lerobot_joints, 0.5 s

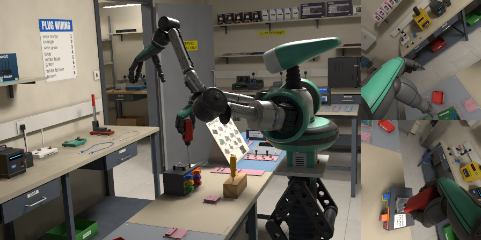R joints 75 49 -61 81 92 -73 -27, 566 -215 308, 0 -3 -100, 59 81 -3, 35, tips 16 21 124, 22 71 125, 5 72 125, -12 64 121, -28 67 109. L joints 105 48 -45 78 68 -113 19, 483 331 624, 0 0 -100, -100 1 0, 96, tips 15 12 123, 21 -106 124, 4 -106 125, -13 -107 122, -28 -104 102. Torso joints 405. Base. Camera -283 1816 763, 39 -90 -18, -92 -39 -6
{"right_j1.pos": 75.1, "right_j2.pos": 48.8, "right_j3.pos": -61.0, "right_j4.pos": 80.6, "right_j5.pos": 91.7, "right_j6.pos": -72.9, "right_j7.pos": -27.1, "right_grip.pos": 37, "right_thumb_x.pos": 16.1, "right_thumb_y.pos": 21.3, "right_thumb_z.pos": 124.4, "right_index_x.pos": 21.7, "right_index_y.pos": 71.0, "right_index_z.pos": 125.2, "right_middle_x.pos": 4.8, "right_middle_y.pos": 71.8, "right_middle_z.pos": 125.0, "right_ring_x.pos": -11.9, "right_ring_y.pos": 63.5, "right_ring_z.pos": 121.5, "right_little_x.pos": -28.0, "right_little_y.pos": 67.0, "right_little_z.pos": 109.1, "left_j1.pos": 105.4, "left_j2.pos": 47.8, "left_j3.pos": -44.8, "left_j4.pos": 77.7, "left_j5.pos": 68.4, "left_j6.pos": -113.2, "left_j7.pos": 19.4, "left_grip.pos": 100, "left_thumb_x.pos": 15.1, "left_thumb_y.pos": 12.0, "left_thumb_z.pos": 123.1, "left_index_x.pos": 21.1, "left_index_y.pos": -105.7, "left_index_z.pos": 124.2, "left_middle_x.pos": 4.0, "left_middle_y.pos": -106.2, "left_middle_z.pos": 125.3, "left_ring_x.pos": -12.5, "left_ring_y.pos": -106.9, "left_ring_z.pos": 121.6, "left_little_x.pos": -28.1, "left_little_y.pos": -104.4, "left_little_z.pos": 102.2, "t1.pos": 405.3, "forward.pos": 0.0, "left.pos": 0.0, "turn_left.pos": 0.0}

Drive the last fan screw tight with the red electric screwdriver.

{"right_j1.pos": 74.5, "right_j2.pos": 49.1, "right_j3.pos": -61.2, "right_j4.pos": 81.3, "right_j5.pos": 91.2, "right_j6.pos": -72.1, "right_j7.pos": -26.2, "right_grip.pos": 21, "right_thumb_x.pos": 23.0, "right_thumb_y.pos": 76.4, "right_thumb_z.pos": 94.4, "right_index_x.pos": 19.9, "right_index_y.pos": 36.0, "right_index_z.pos": 110.0, "right_middle_x.pos": 4.8, "right_middle_y.pos": 50.9, "right_middle_z.pos": 116.2, "right_ring_x.pos": -10.9, "right_ring_y.pos": 63.5, "right_ring_z.pos": 121.5, "right_little_x.pos": -27.9, "right_little_y.pos": 66.8, "right_little_z.pos": 109.1, "left_j1.pos": 105.4, "left_j2.pos": 47.8, "left_j3.pos": -44.8, "left_j4.pos": 77.7, "left_j5.pos": 68.5, "left_j6.pos": -113.2, "left_j7.pos": 19.4, "left_grip.pos": 100, "left_thumb_x.pos": 15.1, "left_thumb_y.pos": 12.0, "left_thumb_z.pos": 123.1, "left_index_x.pos": 21.1, "left_index_y.pos": -105.7, "left_index_z.pos": 124.2, "left_middle_x.pos": 4.0, "left_middle_y.pos": -106.2, "left_middle_z.pos": 125.3, "left_ring_x.pos": -12.5, "left_ring_y.pos": -106.9, "left_ring_z.pos": 121.6, "left_little_x.pos": -28.1, "left_little_y.pos": -104.4, "left_little_z.pos": 102.2, "t1.pos": 405.3, "forward.pos": 0.0, "left.pos": -0.2, "turn_left.pos": 0.0}
